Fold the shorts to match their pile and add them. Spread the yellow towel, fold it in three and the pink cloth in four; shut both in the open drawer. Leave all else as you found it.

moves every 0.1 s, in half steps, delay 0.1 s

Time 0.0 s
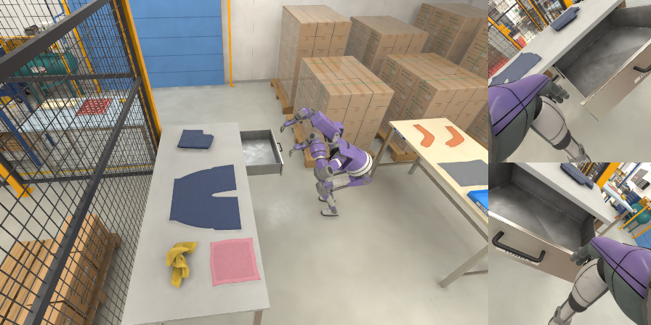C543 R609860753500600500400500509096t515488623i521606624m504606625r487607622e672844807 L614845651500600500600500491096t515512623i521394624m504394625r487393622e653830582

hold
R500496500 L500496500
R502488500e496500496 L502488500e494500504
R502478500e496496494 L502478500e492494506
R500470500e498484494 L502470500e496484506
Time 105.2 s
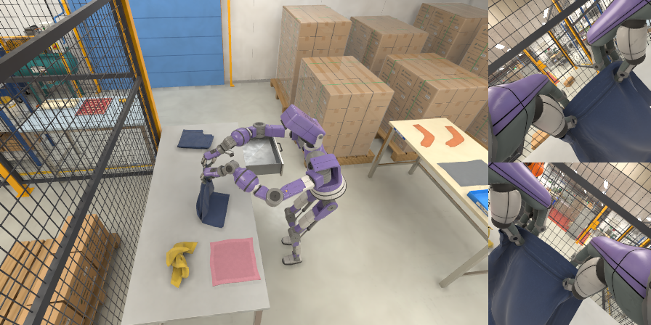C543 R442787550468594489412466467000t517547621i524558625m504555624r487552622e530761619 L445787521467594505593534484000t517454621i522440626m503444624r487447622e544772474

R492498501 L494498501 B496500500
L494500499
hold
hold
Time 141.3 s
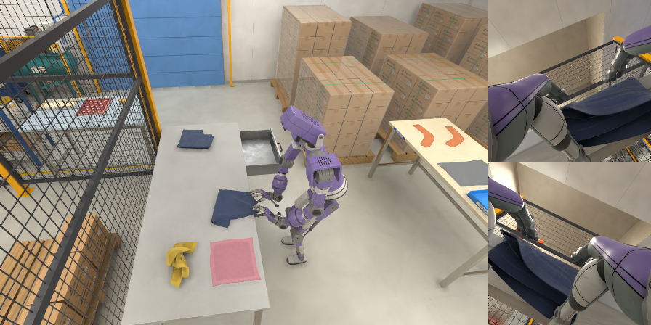C543 R520874553407517466484402494096t515487623i521605624m504606626r488607622e584830610 L522872525403518517517598497096t515512623i521394624m504394626r487393622e620834505

R486498496 L484500502
R484500496 L484498500
R485500494 L486500500
R485498494 L484500500
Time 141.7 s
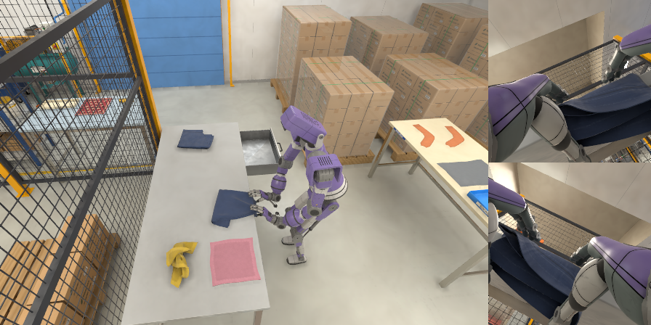C543 R517873553407517466484402494096t515487623i521605624m504606626r488607622e583830608 L519871525403518517517598497096t515512623i521394624m504394626r487393622e617834505

R484498496t500501500m500499499r500499500 L486500502t500499500i500501500m500501499r500501500
R488496497 L488496501
R492494497t500505502i500498501m500498500r500497500 L492496499t500495502i500502501m500502500r500503500
R500492500t500506502r500493500 L498492500i500504501m500504500r500505500
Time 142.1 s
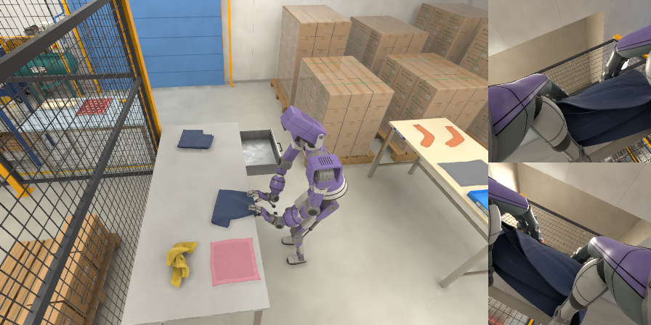C543 R514873551407517466484402494096t515488623i521605624m504605625r488606622e581829607 L516871525403518517517598497096t515511623i521396624m504395625r487394622e614834506

R506488501t500513504i500495502m500496501 L504490500t500493501i500506501r500502500
R510488503t500505500i500495500m500495500r500497500 L508490501500500502500t500494500i500506500m500506500r500504500
R510488503i500493500m500493500r500495500 L510490501i500505500m500506500r500504500
R512490501t499499499i500494499 L510490501t499496500i500504500m500506500
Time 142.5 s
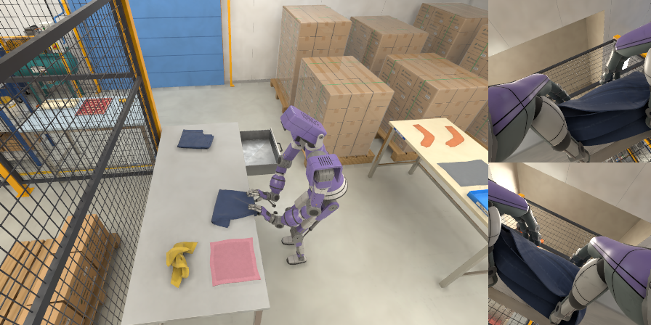C543 R514871552407518467484402494087t516498626i521600626m504601626r488600622e581829610 L516869525403517517517599497089t516504624i521402626m504399625r487398622e616834505

R512490501t499503500i500494499m500495500r500495500 L510490499t499495500i500505500m500506500r500504500
R514492502t500505500i500499499m500495500r500495500 L512492499t500497500i500501500m500501500r500506500
R514494502t500504500i500496500m500495500r500495500 L514494502t500490501i500504501m500502501r500509500
R514494502t500504500m500495500 L512494501t500497500i500502500m500503500r500501500
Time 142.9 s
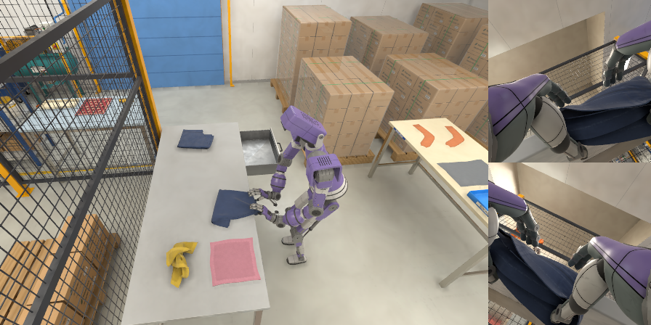C543 R517869552407518467483402494079t515500625i521592626m504595625r488594622e582829614 L519867525403517517517599497078t515499624i521407625m504406625r488404622e621834505

R514492502t500503500i500498500m500499500r500495500 L514496502t500495500m500502500r500503500
R514494502t500514500i500493500m500496500r500495500 L512496501t501487500i500507500m500505500r500504500
R514494502t500503500i500496500m500495500 L512496501t500497500i500502500r500504500
R514492502t500503500i500496500r500497500 L510494501t500498500i500504500m500505500r500504500
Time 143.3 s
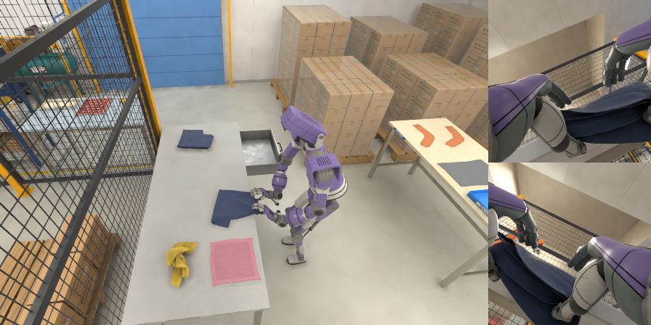C543 R520867552407518467483402494069t515505625i521588625m504591625r488588622e583828617 L521866526403517517517599497067t515492625i521411626m504409625r488410622e624834505

R512490501t500502500i500496500m500495500r500495500 L508492501t499500500i500503500m500505500r500504500
R510488501t500503500m500495500 L506488501t500497500m500505500r500505500
R510488501t500505500i500495500m500493500r500495500 L504488498t500494500i500506500m500507500r500507500
R508486501t500508500i500495500r500495500 L502488498t500497500i500509500r500505500
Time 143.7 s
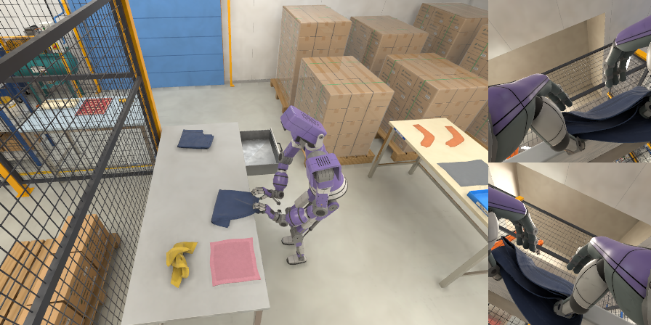C543 R523865553407518467483402494058t515510625i521582626m504584625r488582622e584828620 L523864526403517517517599497059t515489625i521416626m504415625r488415622e627833505

R506486501t500506500i500493500m500493500r500493500 L502488498t500495500i500511500m500507500r500507500
R506486501t500509500i500489500m500490500r500489500 L504488500t500491500i500512500m500510500r500510500
R508490501t500504500i500495500m500495500r500495500 L504492500t500497500i500506500m500505500r500505500
R510498503t500504500i500494500m500495500r500495500 L504498500t500496500i500507500m500505500r500506500
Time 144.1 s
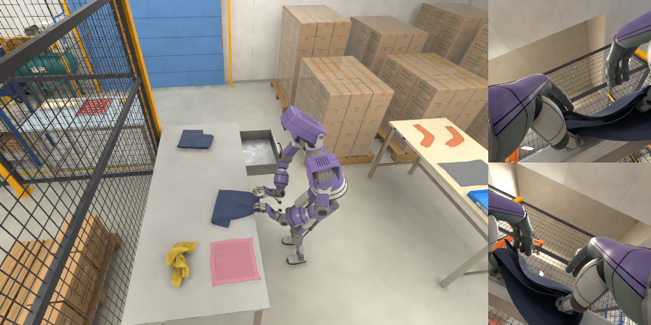C543 R524862553407518467483402494042t515517625i521574626m504575625r488574622e585827623 L524862526403517517517599497042t515483625i521428626m504424625r488424622e630833504

R508506501t500504500i501494500m500495500r499495500 L502506498t500496500i500507500m500505500r500506500
R504506500t500505500 Li500507500
Rt500506500i500494500m500495500r500495500 L500502500t500494500i500507500m500505500r500506500
Rt500506500i500494500m500495500r500495500 Lt500494500i500507500m500505500r500506500
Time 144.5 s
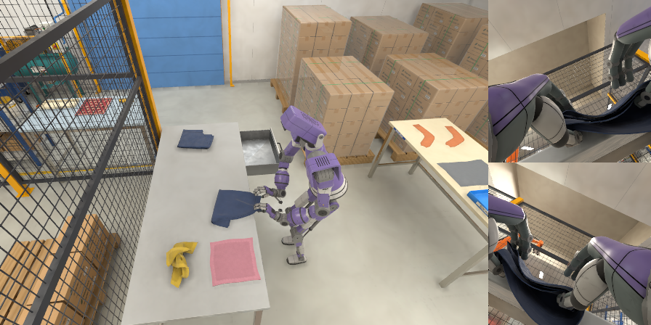C543 R526862553407517466484402494030t515522625i521566626m504568625r487567622e585828623 L524862526403517517516599497030t515478625i521436626m504431625r488432622e630833504

Rt500506500i500494500m500495500r500495500 Lt500494500i500507500m500505500r500506500
Rt500506500i500494500m500495500r500495500 Lt500493499i500508499m500505499r500506500
Rt500506500i500494500m500495500r500495500 Lt499493499i500508499m500505500r500506500
Rt500507500i500494500m500495500r500495500 Li500507499m500505500r500506499
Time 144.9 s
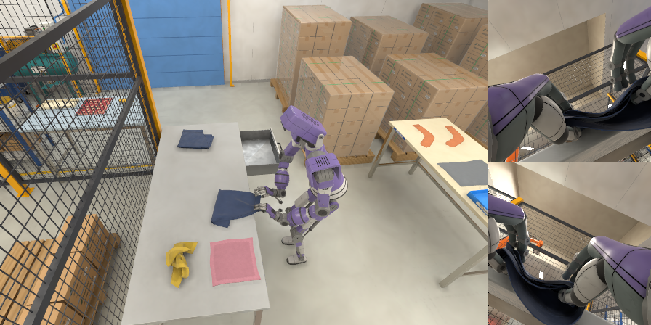C543 R526862553407517466484402494016t515529625i521559626m504562626r487561622e585828623 L525862526403517517516599497016t516472625i521445626m504437625r488439622e630833504

Rt500507500i500493500m500494500r500494500 Lt500496500i500506499m500504500r500506499
Rt500507499i500493499m500494499r500494500 Lt500495500m500505500r500506500
Rt499507499i500493498m500494499r500494500 Lt500494500m500505500r500505500
Rt499508499m500495500r500494500 Lt500493500m500505500r500505500
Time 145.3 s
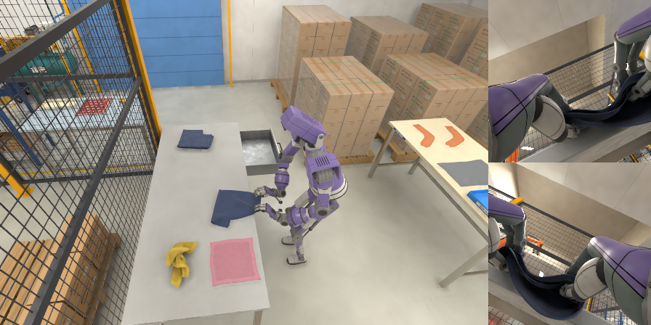C543 R526862553407517467484402494004t516535625i521553626m504555626r487554622e585828623 L525862526403517517516599497007t515468625i521450626m504443625r488446622e630833504

Rt500503499i499496499m500495500r500494500 Lt500498499i500502499m500505500r500506500
Ri499498500m500494500 Lm500505500
Rt501512497i499494498m500497498 Lm500505500
Rt502526491i499488495m500495496 Lt501489498i500503499m500501499
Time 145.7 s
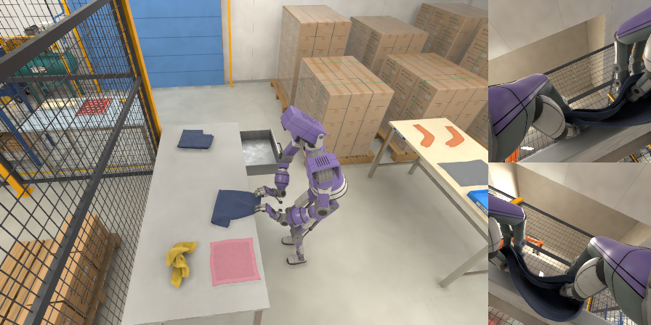C543 R526862553407517467484402494002t515534626i521552626m504551626r487547622e585828623 L525862526403517517516599497004t515469625i521451625m504449626r487452622e630833504

Rt504537484i498483491m501493494 Lt502476493i499509496m500503497
Rt504539481i497480490m501490494 Lt504465486i498516492m500506495
Lt504463483i497519490m500509495
hold
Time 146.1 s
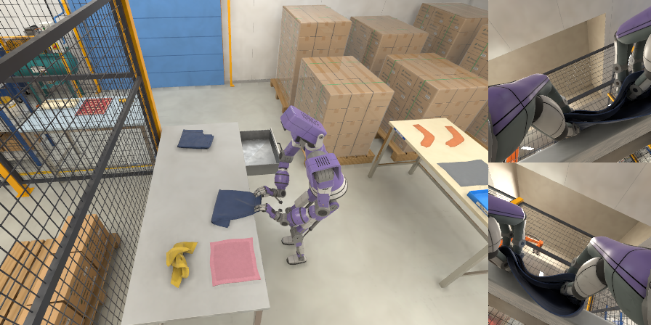C543 R526862553407517466484402494000t515538625i522552626m505552625r487547622e585828623 L525862526403517517516599497002t515467625i521451625m504450625r487453622e630833504

Rt505537482
Li496521490m502508496
hold
hold
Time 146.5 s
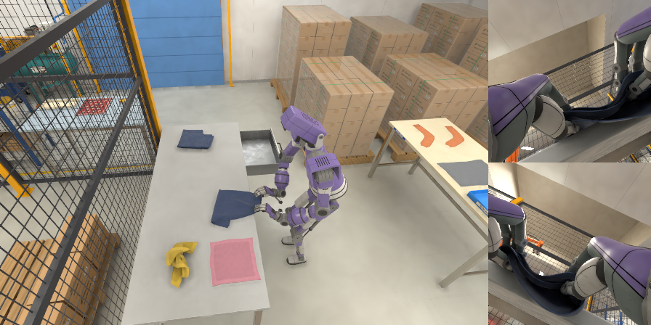C543 R526862553407517467484402494000t515538625i522552626m504552625r487547622e585828623 L525862526403517517516599497000t516464624i522449626m503450624r487453622e630833504

Lt504466484m502509496
R500498500 L500498500
R498488500500500498500 L498490500500500496500
R494476499502500496500 L496478500501500494500i496522489e520494486
R486464498503500494500 L494464499499500492500e527492479
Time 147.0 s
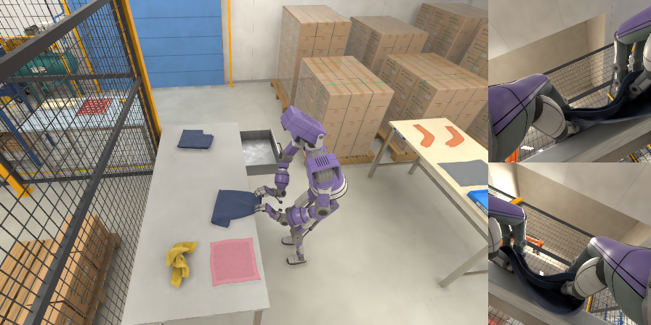C543 R526861553407518467483402494000t515538625i522552626m504552625r487547622e585827624 L524861526403518517518598497000t516465624i522450626m504451625r487453622e631833504

R480454500503500492500 L490454499499500490500e530492481
R470446499505500489500 L480446498497500488500
R464440498506498487500 L470440497498500486500
R460440497506498487500e474470535 L464440496498500486500
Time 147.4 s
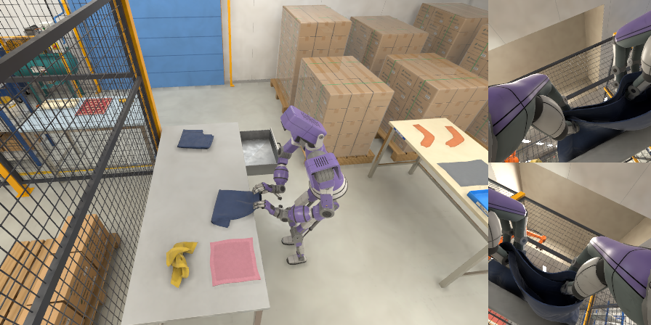C543 R522852553409525467477403491000t515538625i522552626m504552625r487547622e583823632 L522852525405525517525597496000t516465624i522450626m504451625r487453622e636831500

R456442497506500487500e473472529 L460440498498500486500
R456444495504500486500e475476523 L460444498498500486500
R458442495504500486500 L460444496498500486500
R458440497506500487500 L460440496498500486500
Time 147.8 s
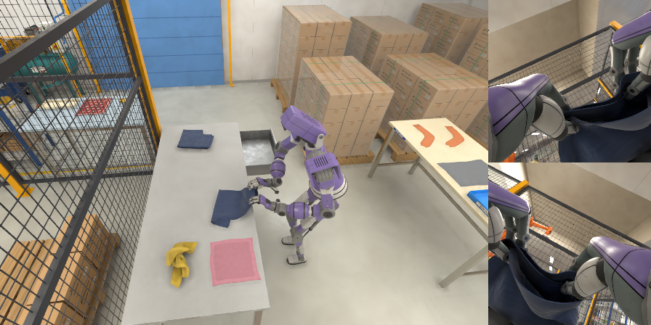C543 R512840552412536468466407488000t515538625i522552626m504551625r487547622e577818639 L513840525408536517536593494000t516465624i522450626m504451625r487453622e636831499

R460442497506500487500 L462440496498500486500
R462438498505500489500 L464438496497500488500
R464436496503500488500e469472511 L466436498497500488500
R466436496503500488500e465470508 L470436499497498488500
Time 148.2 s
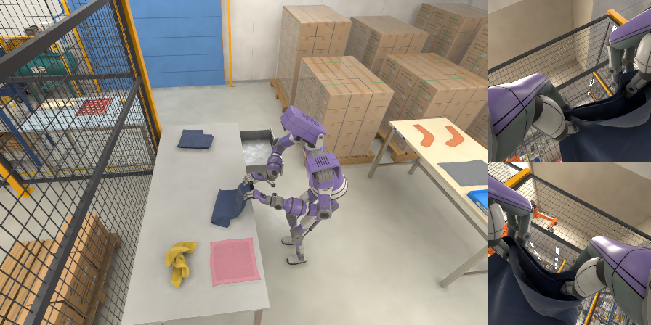C543 R504827551416546470457411484000t515538625i522552626m504551625r487547622e573813642 L505827524413546516546589492000t516465624i522450626m504451625r487453622e630832498

R468438496505500489500e465470504 L470438497497498488500
R468436496505500489500e464470502 L470436497497500488500t504465484
R468436496503500490500e462468502 L470436497499500490500e435502487
R470434499503500490500 L470434497499500490500e428498474
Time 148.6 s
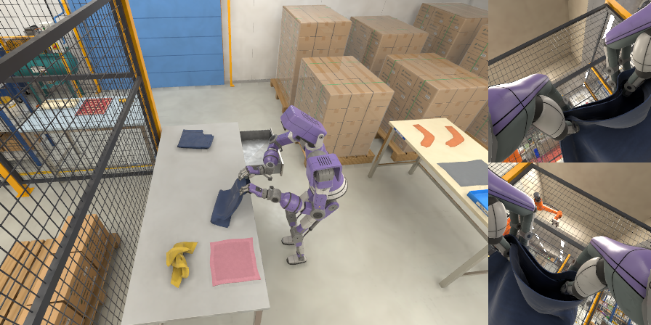C543 R497814551421554471449416481000t515538625i522552626m504551625r487547622e565806643 L499814524417555514554584491000t516464625i522450626m504451625r487453622e619834499

R472434499503500490500 L472434497497500490500e422490461
R474434497503500490500 L476434499497500490500e419482453
R476432497503500490500 L478432498499500490500e418478461
R480432498503500490500 L482430498499500490500
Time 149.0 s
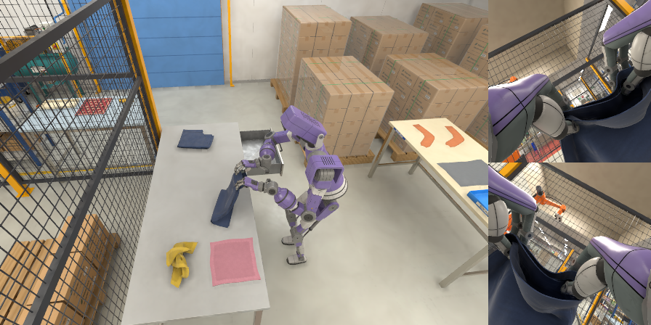C543 R491799550425560473443420479000t515538625i522552626m504551625r487547622e556798643 L493800523422561513560579490000t516464625i522449626m504451625r487453622e602832492

R484432498503500490500 L486430498497500490500
R490430501503500490500 L492430501499500492500
R496428500505500492500e467450492 L496428500499500492500e424460479
R500428498503500492500e469448492 L498428500499502492500e421452467
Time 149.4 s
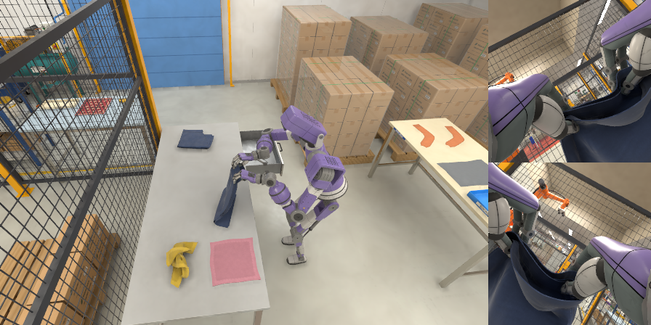C543 R487785550430566474438425477000t514538625i522552626m504551625r487547622e549789641 L489785523426567513566575489000t516464625i522449626m504451625r487453622e585826489

R498428498503500492500e473450491 L500428498499500492500e426450480
R498430500503500492500e475452489 L500428500499500494500
R500428502503500494500e477450489 L500426502499500494500
R500432500503500494500e479452488 L500432500499500492500
